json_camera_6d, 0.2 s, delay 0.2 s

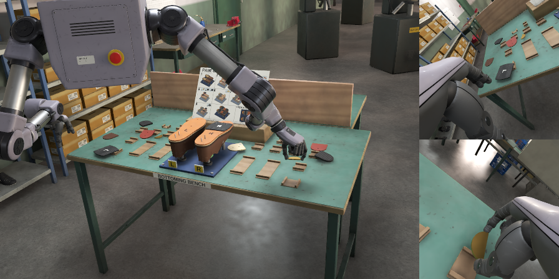R 345 73 1610, 9 91 40, 90 10 -42, 30, tips 15 15 124, 23 75 126, 5 44 68, -12 41 60, -27 38 55. L -607 -9 1671, 6 84 54, -12 55 -83, 96, tips 15 10 124, 25 -100 126, 5 -104 126, -11 -40 66, -27 -37 59. Base. Camera 837, -7 -91 -40
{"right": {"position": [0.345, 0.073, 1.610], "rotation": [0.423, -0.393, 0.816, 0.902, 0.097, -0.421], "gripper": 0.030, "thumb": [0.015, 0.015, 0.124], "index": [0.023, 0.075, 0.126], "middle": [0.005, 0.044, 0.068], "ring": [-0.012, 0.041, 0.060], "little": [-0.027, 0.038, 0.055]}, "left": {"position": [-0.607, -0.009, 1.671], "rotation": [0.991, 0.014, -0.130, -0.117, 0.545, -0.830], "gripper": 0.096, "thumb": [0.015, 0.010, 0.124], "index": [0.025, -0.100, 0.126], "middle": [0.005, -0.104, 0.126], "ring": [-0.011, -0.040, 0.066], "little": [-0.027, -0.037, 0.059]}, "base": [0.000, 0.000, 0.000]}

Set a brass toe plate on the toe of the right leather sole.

{"right": {"position": [0.275, 0.024, 1.677], "rotation": [0.348, -0.405, 0.846, 0.934, 0.073, -0.349], "gripper": 0.015, "thumb": [0.016, 0.021, 0.124], "index": [0.023, 0.070, 0.125], "middle": [0.005, 0.044, 0.069], "ring": [-0.011, 0.041, 0.060], "little": [-0.027, 0.038, 0.055]}, "left": {"position": [-0.607, -0.009, 1.671], "rotation": [0.991, 0.013, -0.131, -0.117, 0.545, -0.830], "gripper": 0.096, "thumb": [0.015, 0.010, 0.124], "index": [0.025, -0.104, 0.125], "middle": [0.005, -0.104, 0.126], "ring": [-0.011, -0.040, 0.066], "little": [-0.027, -0.037, 0.060]}, "base": [0.000, 0.000, 0.000]}
